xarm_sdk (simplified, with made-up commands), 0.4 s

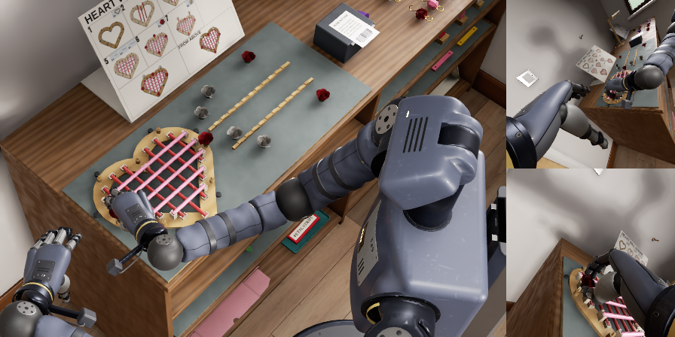R 641 -163 69, 37 -41 -83, 56 -62 55, 23, tips 15 27 124, 23 64 125, 6 65 125, -10 42 56, -22 42 51. L 660 70 247, -3 -40 -91, -5 91 -40, 96, tips 15 12 123, 21 -106 124, 4 -106 125, -13 -107 122, -28 -104 102. Camera 296 711 1621, 3 -56 -83, -99 -14 5
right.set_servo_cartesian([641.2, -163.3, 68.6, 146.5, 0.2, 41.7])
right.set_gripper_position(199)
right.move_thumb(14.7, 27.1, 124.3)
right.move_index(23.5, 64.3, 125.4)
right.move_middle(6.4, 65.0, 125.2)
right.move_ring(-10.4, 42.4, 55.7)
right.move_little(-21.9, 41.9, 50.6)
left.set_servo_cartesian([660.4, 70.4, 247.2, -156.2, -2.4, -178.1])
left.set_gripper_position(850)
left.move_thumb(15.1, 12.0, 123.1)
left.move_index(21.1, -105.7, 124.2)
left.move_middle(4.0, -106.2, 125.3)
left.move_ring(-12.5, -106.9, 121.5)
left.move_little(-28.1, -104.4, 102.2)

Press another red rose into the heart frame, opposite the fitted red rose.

right.set_servo_cartesian([641.9, -164.5, 56.5, 146.5, 0.2, 41.7])
right.set_gripper_position(66)
right.move_thumb(16.2, 40.1, 120.6)
right.move_index(22.6, 58.3, 123.6)
right.move_middle(6.2, 58.6, 122.7)
right.move_ring(-10.6, 42.6, 55.4)
right.move_little(-21.3, 41.0, 51.2)
left.set_servo_cartesian([660.5, 70.3, 247.2, -156.2, -2.4, -178.1])
